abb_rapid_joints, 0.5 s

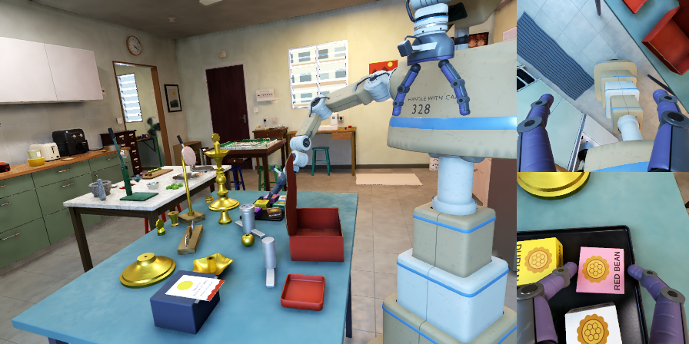R joints 42 78 -90 88 -21 -40 -127, 326 -662 832, 35 -51 -79, -83 -56 0, 66, tips 0 -42 146, 0 41 146. L joints 143 5 -121 84 -73 54 -107, 386 132 1232, 0 0 -100, 0 -100 0, 126, tips 0 75 146, 0 -74 147. Torso joints 584. Base. Camera 1018 524 1277, -46 -86 -23, -87 48 -9
T_ROB_R: MoveAbsJ [42.3,77.8,-89.6,87.9,-20.7,-40.4,-126.8], vmax, fine, tool0;
T_ROB_R: g_MoveTo 66.1;
T_ROB_R: Set_thumb [0.0,-41.8,146.1];
T_ROB_R: Set_index [0.0,40.9,146.5];
T_ROB_L: MoveAbsJ [142.8,4.8,-120.6,84.2,-72.8,54.1,-106.9], vmax, fine, tool0;
T_ROB_L: g_MoveTo 126.1;
T_ROB_L: Set_thumb [0.0,74.5,146.0];
T_ROB_L: Set_index [0.0,-74.0,146.6];
Set_torso [584.4];
Set_base [0.0,0.0,0.0];

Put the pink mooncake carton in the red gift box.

T_ROB_R: MoveAbsJ [42.0,77.3,-89.8,87.1,-20.0,-40.2,-127.0], vmax, fine, tool0;
T_ROB_R: g_MoveTo 55.5;
T_ROB_R: Set_thumb [0.0,-36.8,146.1];
T_ROB_R: Set_index [0.0,36.1,146.5];
Set_base [0.1,-0.1,0.0];
